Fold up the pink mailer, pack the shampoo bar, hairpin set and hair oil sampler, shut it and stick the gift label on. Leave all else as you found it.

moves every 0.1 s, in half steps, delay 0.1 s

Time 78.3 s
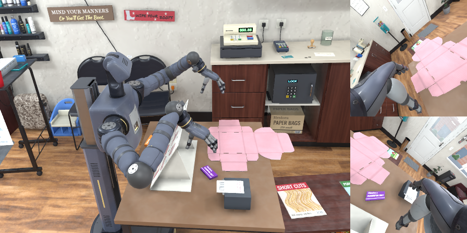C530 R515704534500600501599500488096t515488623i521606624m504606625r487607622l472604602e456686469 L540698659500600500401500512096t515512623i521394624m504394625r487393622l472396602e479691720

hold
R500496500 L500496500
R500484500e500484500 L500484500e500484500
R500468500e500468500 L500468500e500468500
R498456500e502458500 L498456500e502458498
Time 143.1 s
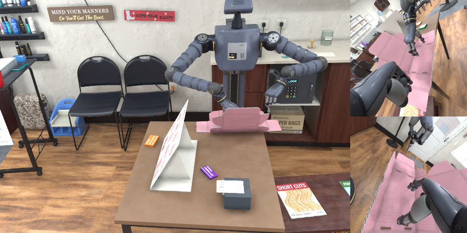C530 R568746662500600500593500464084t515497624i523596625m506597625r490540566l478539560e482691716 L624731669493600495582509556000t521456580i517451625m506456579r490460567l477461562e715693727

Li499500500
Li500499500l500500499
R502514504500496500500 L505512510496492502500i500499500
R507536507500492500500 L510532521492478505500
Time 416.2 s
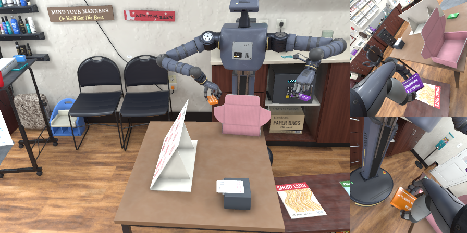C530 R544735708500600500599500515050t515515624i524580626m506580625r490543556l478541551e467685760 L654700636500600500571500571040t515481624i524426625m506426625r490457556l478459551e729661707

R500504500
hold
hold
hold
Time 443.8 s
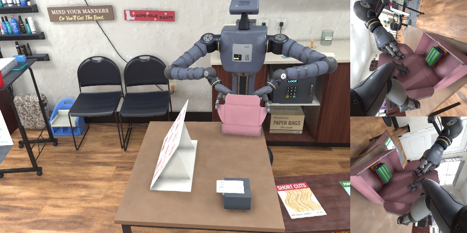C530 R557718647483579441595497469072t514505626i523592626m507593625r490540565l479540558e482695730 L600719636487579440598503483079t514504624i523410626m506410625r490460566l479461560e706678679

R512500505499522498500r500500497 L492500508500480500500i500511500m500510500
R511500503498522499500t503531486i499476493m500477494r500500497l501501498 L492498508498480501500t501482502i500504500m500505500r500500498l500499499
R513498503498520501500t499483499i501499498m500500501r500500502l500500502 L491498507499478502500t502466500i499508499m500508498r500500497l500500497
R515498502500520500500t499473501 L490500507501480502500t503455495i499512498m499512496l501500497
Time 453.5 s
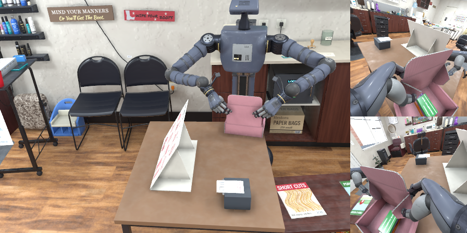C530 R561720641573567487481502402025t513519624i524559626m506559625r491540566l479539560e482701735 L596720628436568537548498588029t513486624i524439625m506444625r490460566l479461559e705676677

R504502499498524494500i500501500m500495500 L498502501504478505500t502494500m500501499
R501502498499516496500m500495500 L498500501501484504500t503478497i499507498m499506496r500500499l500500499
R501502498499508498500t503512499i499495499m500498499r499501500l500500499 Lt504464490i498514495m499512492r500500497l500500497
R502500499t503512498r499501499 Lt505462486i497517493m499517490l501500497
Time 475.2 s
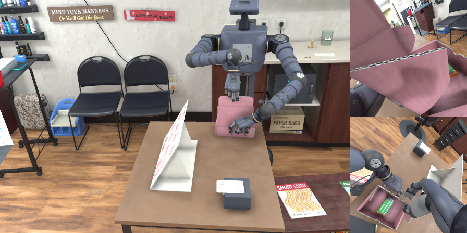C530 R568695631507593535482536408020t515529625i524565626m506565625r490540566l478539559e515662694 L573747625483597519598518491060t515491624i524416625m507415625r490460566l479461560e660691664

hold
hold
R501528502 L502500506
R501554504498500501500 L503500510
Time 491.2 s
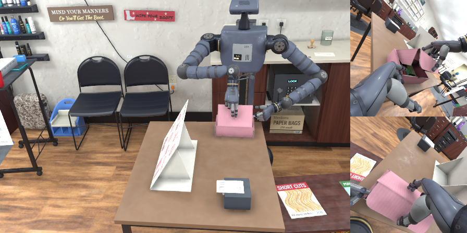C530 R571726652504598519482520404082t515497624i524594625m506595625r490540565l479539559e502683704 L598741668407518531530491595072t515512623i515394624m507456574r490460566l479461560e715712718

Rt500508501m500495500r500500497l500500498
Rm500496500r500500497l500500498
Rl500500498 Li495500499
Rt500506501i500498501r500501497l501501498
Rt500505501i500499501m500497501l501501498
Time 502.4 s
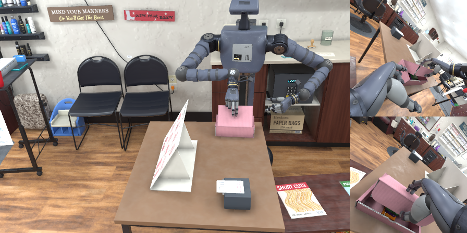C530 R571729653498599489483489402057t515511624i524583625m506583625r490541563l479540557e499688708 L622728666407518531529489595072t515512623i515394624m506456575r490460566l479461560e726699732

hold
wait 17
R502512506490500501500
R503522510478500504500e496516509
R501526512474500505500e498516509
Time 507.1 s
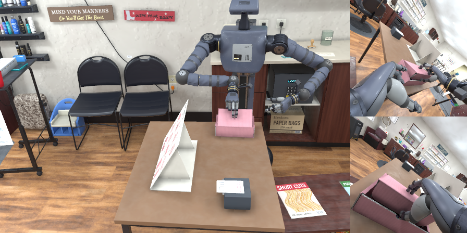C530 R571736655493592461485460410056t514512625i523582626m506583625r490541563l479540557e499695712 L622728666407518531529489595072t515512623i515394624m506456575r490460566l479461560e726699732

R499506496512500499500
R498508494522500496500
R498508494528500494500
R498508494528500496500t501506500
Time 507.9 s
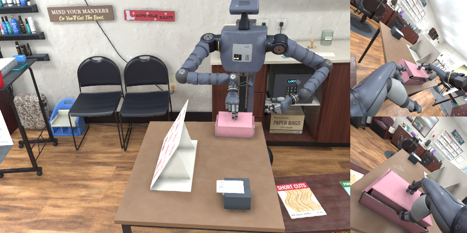C530 R572737655497598480483480403057t514510625i523581626m506582625r490541562l478540556e499693710 L622728666407518531529489595072t515512623i515394624m506456575r490460566l479461560e726699732

Rt501513499i500496500m500494500
Rt501515499i500495500m500493500
Rt501516498i500494499r500500499
Rt501517498m500492499
Rt501518498i500493499m500491499l501501499
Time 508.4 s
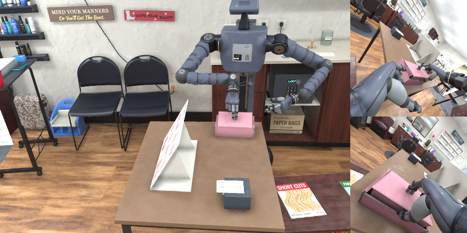C530 R572737655497598480483479404055t515511625i523580625m506582625r490541561l478540556e499693711 L622728666407518531529489595072t515512623i515394624m506456575r490460566l479461560e726699732

Rt501519497i500492499m500490499r500501499
Rt502520497i500491499m500489499r500501498l501501498
Rr500501497
Rt501516498i499493500m500490499l500500498
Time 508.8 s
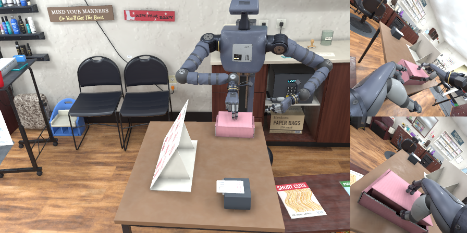C530 R572737655497598479483479404052t515513624i524579625m506582625r490542560l479541554e499693711 L622728666407518531529489595072t515512623i515394624m506456575r490460566l479461560e726699732

Rt501513499i499495500m500492500r500501497l500500498
Rt501510499i500496500m500493500
Rt501507500i500498500m500495500l500501498
Rl500501500
Rt501506500r500500501l500500501
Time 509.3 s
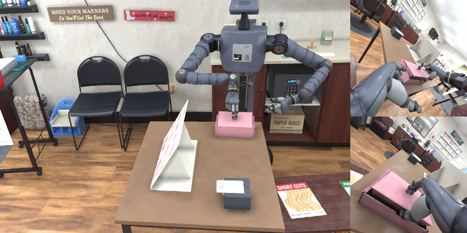C530 R572737655497598479483479404053t515512625i524579625m506581625r490543556l478541551e499693711 L622728666407518531529489595072t515512623i515394624m506456575r490460566l479461560e726699732

Rt501508499
Rt501513499i500496500m500493500
Rt501519497i499493499m500491498
R500504500506502500500t501517498i500495500m500492499r500500501
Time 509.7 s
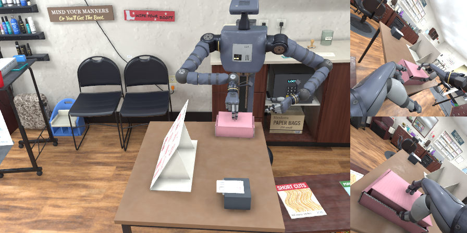C530 R572737655497598480483479404055t515510625i524579625m506581625r490542558l478541552e499693711 L622728666407518531529489595072t515512623i515394624m506456575r490460566l479461560e726699732

R501500502512502499500t501507500i500501500m500499500r500498503l501499502
R501500504520502497500t500495500i500508500m500506500r500499503l500499504e504486491
R502502506524502495500t500491500i500510500m500508500r500499506l501498505
R501502504526500495500t500491500i500509500m500507501r500499505l500500503
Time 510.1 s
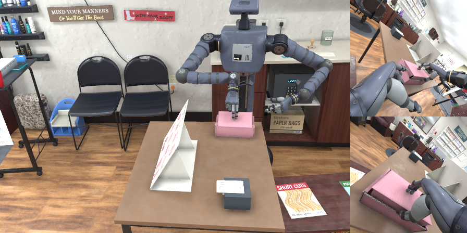C530 R572736656498599488482488402059t515510625i524584625m506585625r490541561l478540555e499691709 L622728666407518531529489595072t515512623i515394624m506456575r490460566l479461560e726699732

R501502502528500494500t500494500i500504500m500506501r500499505l500500502
R500504500528500494500t500498500m500505501r500500502l500500502
R500506500526500495500r500500501
R499506498520500497500
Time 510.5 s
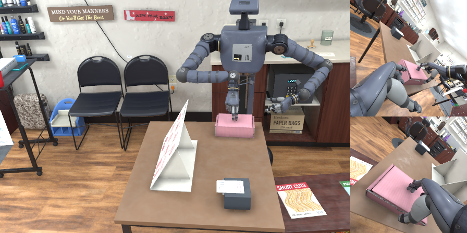C530 R572737658502600508482508402073t515503625i524590626m506592625r490540566l478539559e500690708 L622728666407518531529489595072t515512623i515394624m506456575r490460566l479461560e726699732

R499508498514500498500m501501500
R499508498508500500500
R501512502m501500500
R501512502504500499500
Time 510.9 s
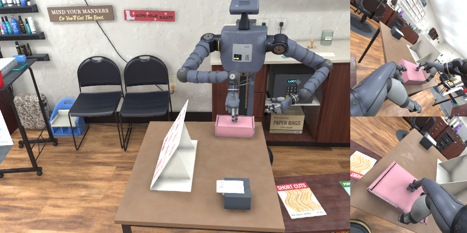C530 R572737657503599516482516403073t515503625i524590625m506592625r490540566l478539559e501690707 L622728666407518531529489595072t515512623i515394624m506456575r490460566l479461560e726699732

Rm501500501
Rm501499501
hold
Rm501499501
hold
hold
Rm501499501
Rm501498501
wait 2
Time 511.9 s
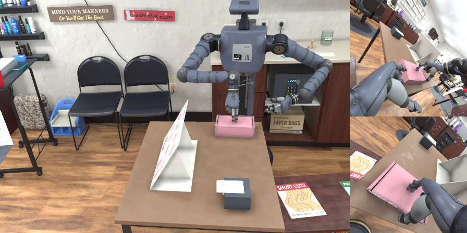C530 R572737657503599515482516403072t515503625i524590626m506591625r490540566l478539559e501690707 L622728666407518531529489595072t515512623i515394624m506456575r490460566l479461560e726699732

Ri500501500
hold
Ri500502500
hold
Rm501497502
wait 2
R501514504
Ri500499500m500498501
hold
R501516504
R501520502
Rm501499501
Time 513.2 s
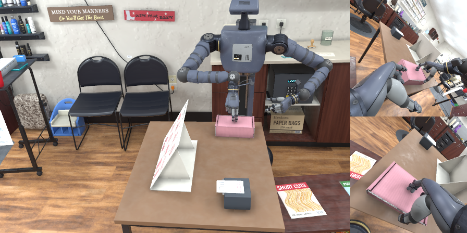C530 R572737657503599515482515403071t515503625i524590625m506589625r490540566l478539559e501690707 L622728666407518531529489595072t515512623i515394624m506456575r490460566l479461560e726699732

hold
R499508504
R499490502m501501501
R489460505
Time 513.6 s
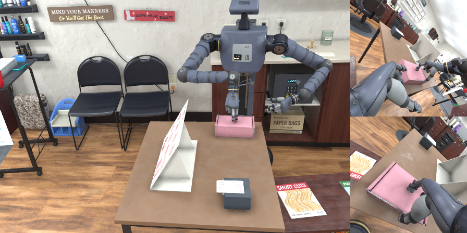C530 R572736657503599516482517403072t515503625i524590626m507589626r490540566l478539559e501690707 L622728666407518531529489595072t515512623i515394624m506456575r490460566l479461560e726700732

R478430510m500501500e475458501
R480444510m499501499e480466502
R491478505
hold
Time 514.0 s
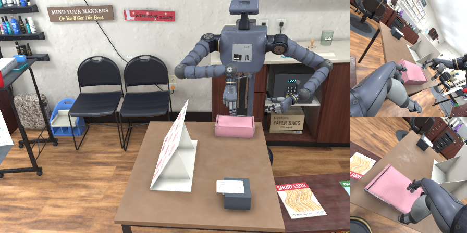C530 R569726659503598517482517403072t515503625i524590626m506590626r490540566l478539559e498684707 L622728666407518531529489595072t515512623i515394624m506456575r490460566l479461560e726699732

R499500498
hold
hold
hold
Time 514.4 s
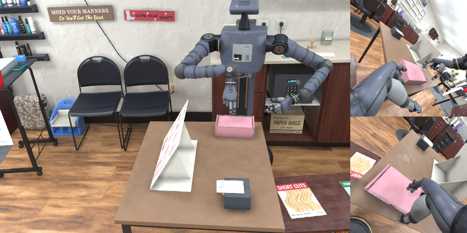C530 R569726658503598517482518403072t515503625i524590626m506591625r490540566l478539559e498684707 L622728666407518531529489595072t515512623i515394624m506456575r490460566l479461560e726699732

hold
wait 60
Li503500500m500499513
Li506500501m499488534
Li507500500m499458546
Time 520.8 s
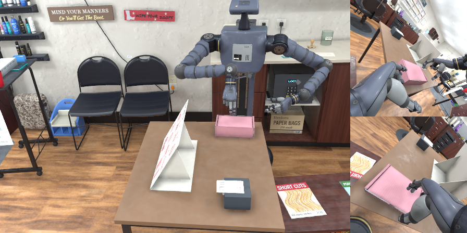C530 R568726658503598517482518403072t515503625i524590626m506591625r490540566l478539559e498684707 L622728666407518531529489595071t515512623i517394624m506457583r490460566l479461560e726699732

Li505500500m500446535
Lm502452515
Lm501474502
Lm501488500
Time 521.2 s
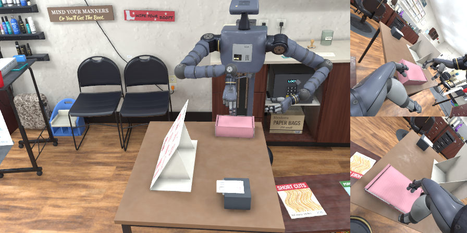C530 R568726658503598517482518403072t515503625i524590626m506591625r490540566l478539559e498684707 L622728666407518531529489595096t515512623i523394624m506401625r490460566l479461560e726699732

hold
hold
hold
Le490522517
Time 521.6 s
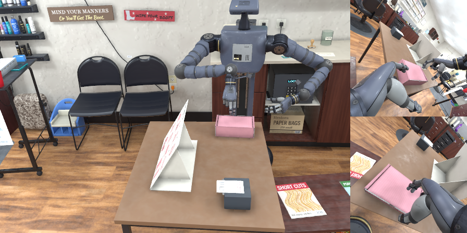C530 R568726658503598517482518403072t515503625i524590626m506591625r490540566l478539559e498684707 L622728666407518531529489595096t515512623i523394624m506393625r490460566l479461560e726699732

Le479540531
Le476544532
Le473544530
Le467548532
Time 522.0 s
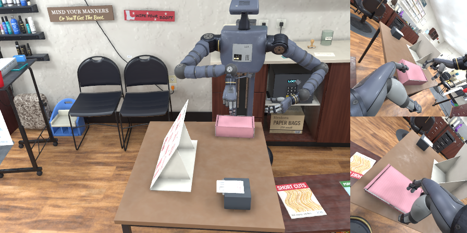C530 R568726658503598517482518403072t515503625i524590626m506591625r490540566l478539559e498684707 L622728666407517531529489595096t515512623i523394624m507393625r490460566l479461560e721709738

Lt500494502i500504502m500503500e464548533
R488500503498492499500 L514498490497492490500t500483502i500516502m500511500e480524526
R474502505495482497500 L532496474494482479500i500516501m500512500
R467502507495476497500 L539494468491476475500t500488500m500512500
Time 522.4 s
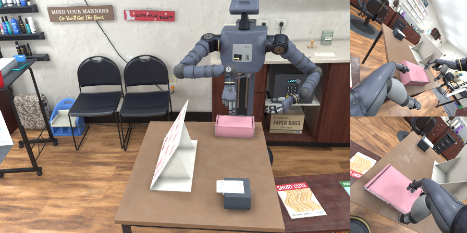C530 R566726659503599516488516402072t515503625i524590626m506591625r490540566l478539559e494684710 L626728663406525524522489597078t515498625i523408626m506403625r490460566l479461560e718712743

R467502507495474497500 L541494468491476474500t500491499i500508499m500512500
R468502505495476495500 L541494468491476474500t500489500i500511500m500512500
R468502505495476495500 L539494468491478474500t500487500i500512500m500512500e534442486
R467502507495476497500 L537494469491478474500t500489500i500512500m500512500e509482504
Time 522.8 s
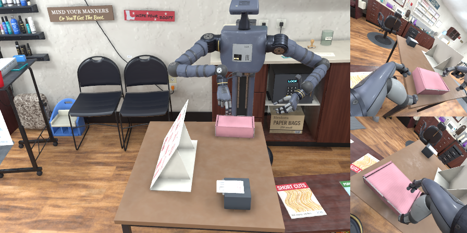C530 R559727660503599512508512401072t515503625i524590626m506591625r490540566l478539559e485684719 L635728655411545505503494600052t515486625i523420625m506417625r490460566l479461560e727698740

R465502508495476497500 L537494469491476474500t500491500i500510500m500512500e487522520
R467502507495476495500 L539496468491474474500t500498500i500505500m500505500
R467502507495476495500 L540496466491476474500t500498500i500503500m500505500
R466502505495476497500 L540496466490476472500m500502500
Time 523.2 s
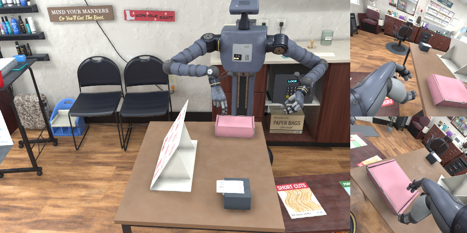C530 R551727661504600509526508404072t515503625i524590626m506591625r490540566l478539559e478682728 L644727647422561486484502599035t515479625i523429625m506427625r490460566l479461560e723705744

R466502505495476497500 L538496466490476472500t501487497i500507499m500507498r500500498l500499498
R466502505497476497500 L536496467491474474500t500498500i500501500m500502500r499500500l500500499
R467502507497476497500 L536496467492476473500t501488497i500506498m500506498r500500498l500500498
R469502507495476495500 L536496467492476473500t499504501i500497500m500498501r500500501l500500501
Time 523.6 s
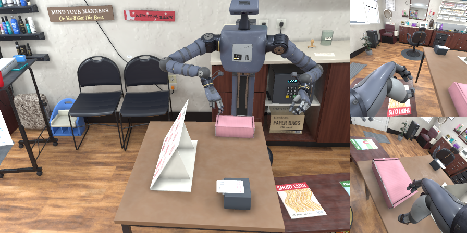C530 R544728663504600506544504410072t515503625i524590626m506591625r490540566l478539559e473681737 L653727639441574469468514594024t516472624i523433625m506433625r490460565l478461559e717714743

R466502505495476495500 L536498467491476474500
R466502505495476497500 L536498467490476472500
R466502505495476497500 L536498467490476472500e480520472
R467502507495476497500 L536498465491476474500
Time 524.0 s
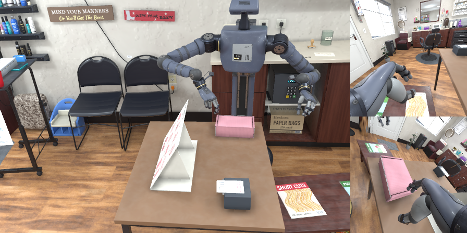C530 R537728664506600503560499420072t515503625i524590626m506591625r490540566l478539559e469679744 L662726631464582454455528585029t515475624i523431625m506431625r490460566l478461560e712719738

R467502507495476497500 L536498465491476474500t500501500
R467504507495476497500 L536500465492476473500
R466504505495474497500 L534500466492476471500
R466502505495474497500 L536500465490476472500
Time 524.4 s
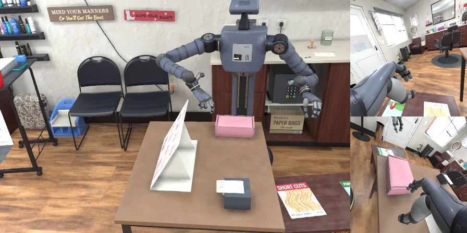C530 R529729665508600501574494433072t515503625i524590626m506591625r490540566l478539559e468679748 L671726623491583445448543574030t515475624i523431625m506431625r490460566l478461560e707724732

R467502507495476497500 L536500465491476474500
R467502507495476497500 L536500465491476474500e479512469
R466504505497476497500 L536498465491476474500
R466504505497476497500 L536500465491476474500
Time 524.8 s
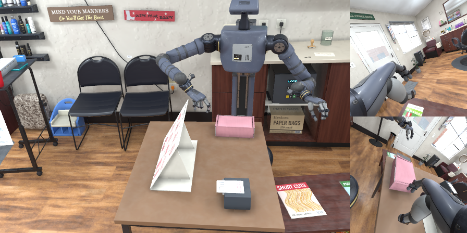C530 R522729666511599499585490448072t515503625i524590626m506591625r490540566l478539559e467680751 L680726615518578440446559560030t515476624i523431625m506431625r490460566l478461560e701727725

R468504505495474497500 L535502463491476474500
R466502505495474497500 L535502463490476472500
R467502507495476497500e501498496 L536502465492478473500
R467502507495476497500 L537500463492478473500
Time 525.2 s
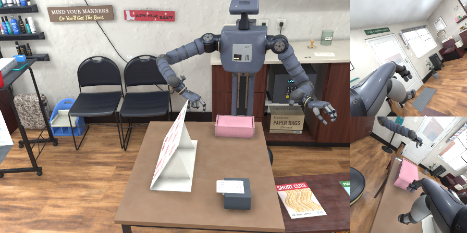C530 R515730668514599497593486465072t515503625i524590626m506591625r490540566l478539559e468681751 L689726607544568441451573547030t515476624i523431625m506430625r490460566l478461560e695729717

R466502505495476497500 L537500463491476474500
R472504504497480497500 L531502469492478477500
R478502504498484499500 L524502475493484481500
R488500503498490499500 L515500486495492489500
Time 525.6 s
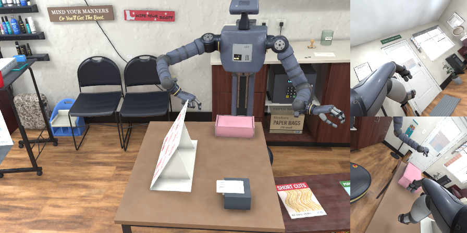C530 R509730669517598497597483481072t515503625i524590626m506591625r490540566l478539559e468682749 L697726600564554445458584535030t515476624i523431625m506430625r490460566l478461560e689729709

hold
hold
hold
Le507496496
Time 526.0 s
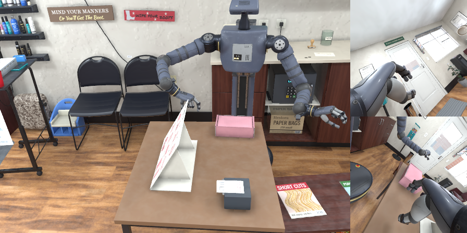C530 R508730669517598496597482482072t515503625i524590626m506591625r490540566l478539559e468682749 L698726600565553446459585534030t515476624i523431625m506430625r490460566l478461560e689729709

Le523482487
R500500500 Le540466479
L502500499e547456474
Le542452474
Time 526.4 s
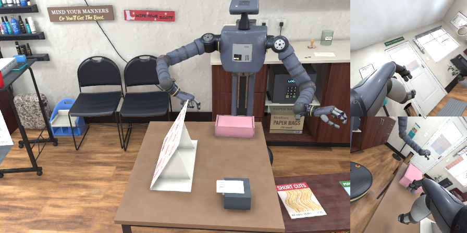C530 R508730669517598496597482482072t515503625i524590626m506591625r490540566l478539559e468682749 L698726600565553445459585533030t515476624i523431625m506430625r490460566l478461560e697722705

Le538452473
Le534452472
Le529452471
Le523452471
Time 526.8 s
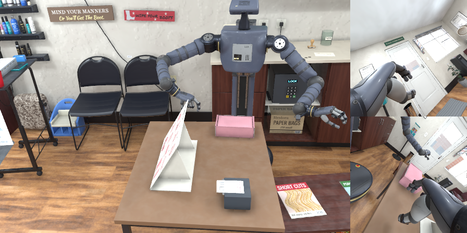C530 R508730669517598496597482482072t515503625i524590626m506591625r490540566l478539559e468682749 L698726600565553445459585533030t515476624i523431625m506430625r490460566l478461560e704711699

Le519454472
Le515456473
Le511458474
Le508458475
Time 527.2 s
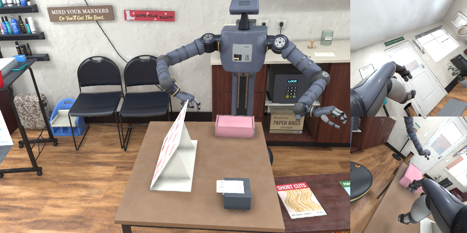C530 R508730669517598496597482482072t515503625i524590626m506591625r490540566l478539559e468682749 L698726600565553445459585533030t515476624i523431625m506430625r490460566l478461560e708702693

Le506460476
L500500500e504462476
Le502476485
hold
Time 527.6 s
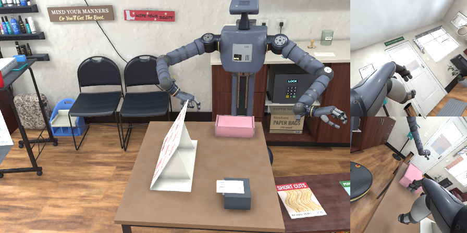C530 R508730669517598496597482482072t515503625i524590626m506591625r490540566l478539559e468682749 L698726600565553446459585533030t515476624i523431625m506430625r490460566l478461560e709694689

hold
hold
B502500497
B506500488
B511500475
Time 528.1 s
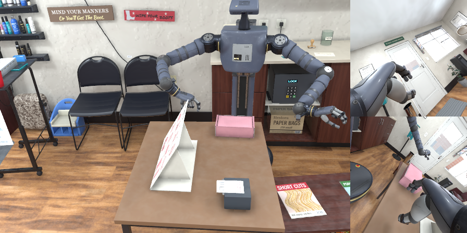C530 R508730669517598496597482481072t515503625i524590626m506591625r490540566l478539559e468682750 L697726599565553445459585534030t515476624i523431625m506430625r490460566l478461560e708694686

R496502499 L495500497 B516499462
B521499451
R496502501 L495500498 B526499443
B529498436
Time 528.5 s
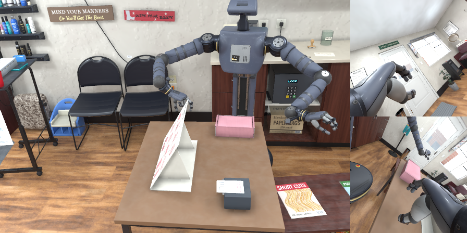C530 R492730675517598494594482469072t515503625i524590626m506591625r490540566l478539559e463682761 L671726581557553437464585539030t515476624i523431625m506430625r490460566l478461560e691694664

L497500499 B531498430
R498500501 L496498500 B533498427
B534498426
R498500501 B533497425
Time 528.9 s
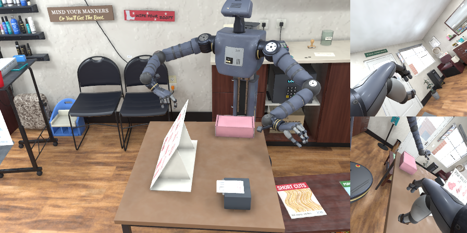C530 R469730688515598491585482450072t515503625i524590626m506591625r490540566l478539559e458682779 L623726557542553427473585546030t515476624i523431625m506430625r490460566l478461560e659694634

B532498427
B530498434
B528498440
B524498447
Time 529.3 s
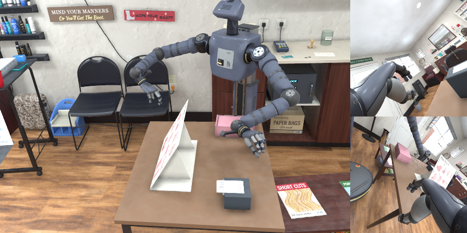C530 R448730707513598487572482433072t515503625i524590626m506591625r490540566l478539559e458682798 L570726546526553419484585550030t515476624i523431625m506430625r490460566l478461560e624694613

L503500500 B519499458
R503498500 L504500501 B514499470
L507498500500500500500 B509499481
R504498498 B503499492
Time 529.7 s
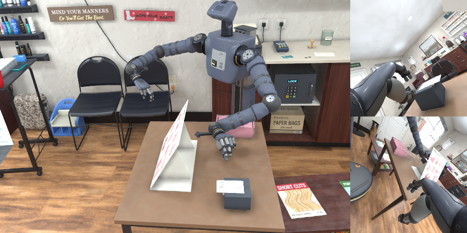C530 R439730718511598486563482425072t515503625i524590626m506591625r490540566l478539559e459682806 L541726544516553417490585552030t515476624i523431625m506430625r490460566l478461560e606694605

L506498499
hold
L502500501
hold
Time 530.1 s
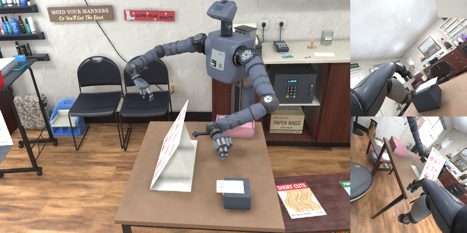C530 R439730719511598486563482424072t515503625i524590626m506591625r490540566l478539559e459682806 L541726544515553417490585552030t515476624i523431625m506430625r490460566l478461560e606694605

R498500499
hold
hold
hold
